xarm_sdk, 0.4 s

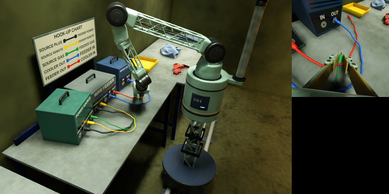R 65 -509 30, -55 -36 -75, -55 84 0, 25. Base. Camera 1498 153 1006, -78 -32 -53, -41 91 4
arm.set_servo_cartesian([64.7, -509.4, 30.0, 179.8, -41.3, -146.5])
arm.set_gripper_position(119)
base.move(0.0, 0.0, 0.0)

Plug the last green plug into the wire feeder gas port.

arm.set_servo_cartesian([69.8, -506.3, 28.9, 179.8, -41.4, -146.5])
